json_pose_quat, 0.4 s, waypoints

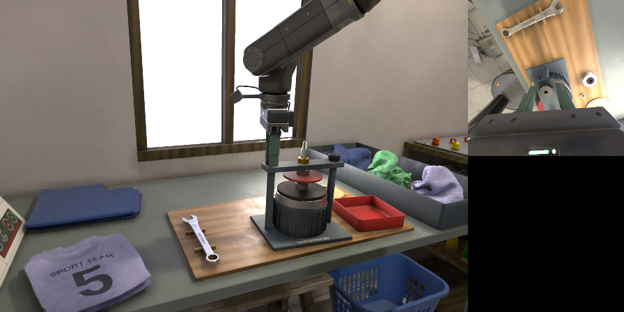R 584 194 210, 0 -1 -100, 91 -41 0, 42. Base. Camera -19 618 423, 85 -45 -28, -47 -88 2
{"arm": {"position": [0.584, 0.194, 0.210], "rotation": [0.001, 0.839, 0.545, -0.003], "gripper": 0.042}, "base": [0.000, 0.000, 0.000]}

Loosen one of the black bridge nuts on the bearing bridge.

{"arm": {"rotation": [0.001, 0.946, 0.324, -0.004], "gripper": 0.002}}
